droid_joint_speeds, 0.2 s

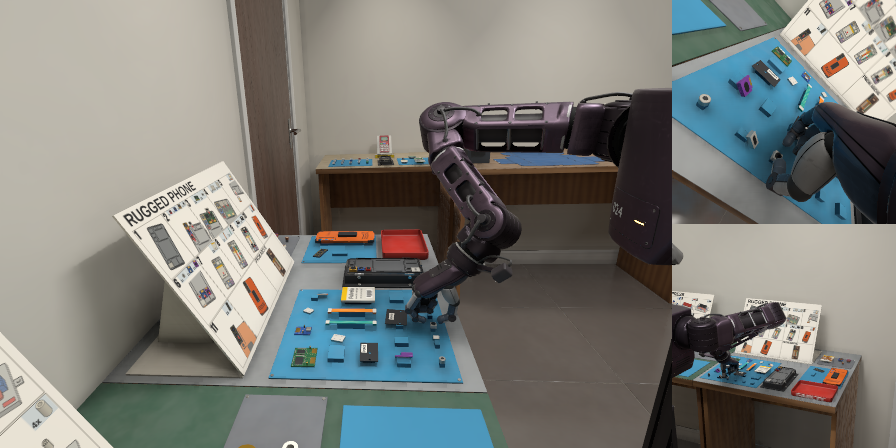R joints 94 20 -127 131 32 -79 123, 392 -13 13, 0 0 -100, 100 9 0, 9, tips 14 24 90, 15 55 91, 5 36 62, -8 34 55, -18 33 50. Torso joints 616. Base. Camera 432 606 411, 18 -93 -32, -98 -18 -4

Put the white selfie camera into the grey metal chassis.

[0.02, -0.03, -0.07, -0.05, 0.00, 0.10, 0.04, 0.89, 0.000, 0.000, 0.000, 0.000, 0.000, 0.000, 0.000, 0.000, 0.000, 0.000, 0.000, 0.000, 0.000, 0.000, 0.000, 0.006, 0.000, 0.000, 0.00]
